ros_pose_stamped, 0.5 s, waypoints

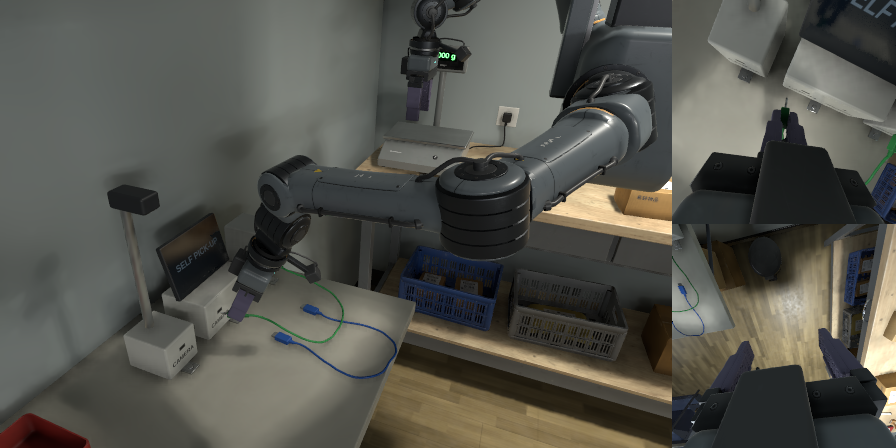R 391 -19 348, 0 0 -100, 0 -100 0, 94. L 572 488 76, 41 11 -91, 25 -97 -1, 11. Base. Camera 169 1040 603, 33 -82 -46, -93 -38 2
right_pose: {position: {x: 0.3913, y: -0.0193, z: 0.3477}, orientation: {x: 1.000, y: 0.000, z: 0.000, w: 0.000}}
right_gripper: {position: 0.0940}
left_pose: {position: {x: 0.5720, y: 0.4877, z: 0.0762}, orientation: {x: -0.969, y: -0.120, z: -0.214, w: 0.030}}
left_gripper: {position: 0.0108}
base: {forward: 0.0000, left: 0.0000, turn_left: 0.000}

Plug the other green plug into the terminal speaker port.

left_pose: {position: {x: 0.5758, y: 0.4419, z: 0.0752}, orientation: {x: -0.976, y: -0.001, z: -0.216, w: 0.002}}
left_gripper: {position: 0.0000}
base: {forward: 0.0002, left: 0.0000, turn_left: 0.000}
